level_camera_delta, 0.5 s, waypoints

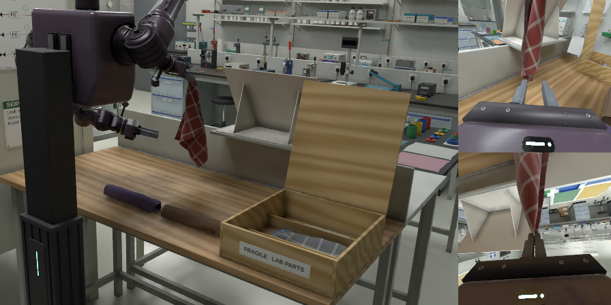R -139 259 1922, 61 48 63, -71 -1 70, 2. L -274 481 1895, 96 26 14, 15 -1 -99, 30. Base. Camera 1544, 1 28 96, 100 -4 0

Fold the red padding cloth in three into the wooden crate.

R494499516523485479498 L495496497500487499500 B500500500
